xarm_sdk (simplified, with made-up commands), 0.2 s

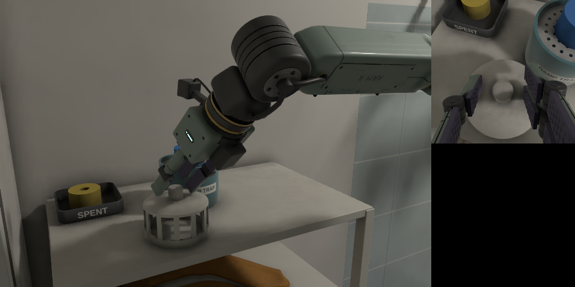R 617 176 89, 62 29 -73, 41 -91 -1, 46. Camera 113 299 278, 91 -34 -25, -35 -94 -1
arm.set_servo_cartesian([616.6, 175.5, 88.7, -179.3, -43.1, 23.6])
arm.set_gripper_position(329)

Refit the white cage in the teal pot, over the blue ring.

arm.set_servo_cartesian([616.7, 175.6, 89.0, -179.3, -43.1, 23.6])
arm.set_gripper_position(130)
